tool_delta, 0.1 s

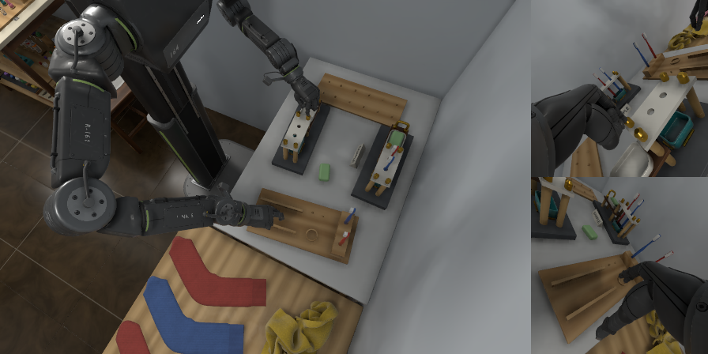R -72 856 237, 0 100 0, 99 0 12, 81, tips 13 -11 103, 20 89 104, 5 89 105, -8 34 56, -18 33 50. L 75 821 582, 14 96 -24, -68 27 68, 0, tips 17 -37 68, 14 -41 105, 5 -37 62, -9 -34 56, -19 -32 50. Base. Camera 978, -7 92 40, 100 8 0

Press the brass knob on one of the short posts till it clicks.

R499502500500500500500t500500500i500500500m500500500l500500500 L500500498497499500500t500501500i500501500m500500500r500500500l500500500 B500500500
